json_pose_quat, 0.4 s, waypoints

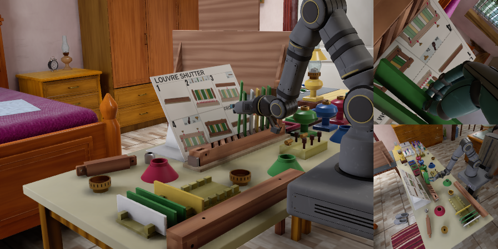R 543 -171 164, 64 -75 -17, 76 65 4, 2, tips 13 32 104, 20 47 106, 6 46 105. Base. Camera -262 1008 479, 64 -72 -25, -75 -66 -3
{"arm": {"position": [0.543, -0.171, 0.164], "rotation": [0.589, 0.332, 0.691, -0.256], "gripper": 0.002, "thumb": [0.013, 0.032, 0.104], "index": [0.020, 0.047, 0.106], "middle": [0.006, 0.046, 0.105]}, "base": [0.000, 0.000, 0.000]}

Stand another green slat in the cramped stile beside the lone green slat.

{"arm": {"position": [0.544, -0.171, 0.159], "rotation": [0.589, 0.326, 0.694, -0.256], "gripper": 0.000, "thumb": [0.014, 0.043, 0.100], "index": [0.019, 0.041, 0.104], "middle": [0.005, 0.040, 0.103]}}
